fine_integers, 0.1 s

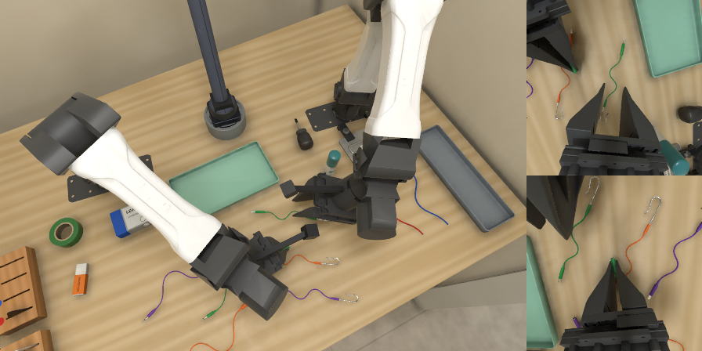R 348 31 21, -10 38 -92, 97 24 -1, 6. L 282 82 58, -13 -43 -89, -95 31 -1, 30. Camera 466 -37 687, -40 11 -91, 30 95 -2
34810,3130,2074,-17309,-21956,-3454,593,28180,8249,5757,16078,-22244,3858,3036

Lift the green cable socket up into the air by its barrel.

35493,2408,5445,-17497,-21827,-4082,0,27848,7277,5771,15952,-22328,3900,3036
